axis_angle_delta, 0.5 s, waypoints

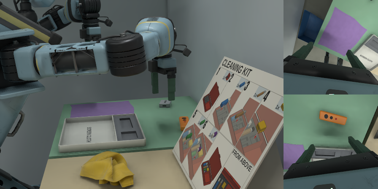R 527 -264 119, 0 0 -100, 0 -100 0, 110. L 411 140 209, 0 0 -100, 0 -100 0, 110. Base. Camera -39 -1426 412, 38 90 -22, 92 -40 -4

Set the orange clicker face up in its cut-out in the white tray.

right position: -0.2 0.0 0.1; rotation: -0.20 -0.98 0.06 0.2
left position: -0.2 0.0 0.1; rotation: -0.18 -0.98 0.00 0.2
base: 2.8 -0.3 -0.4
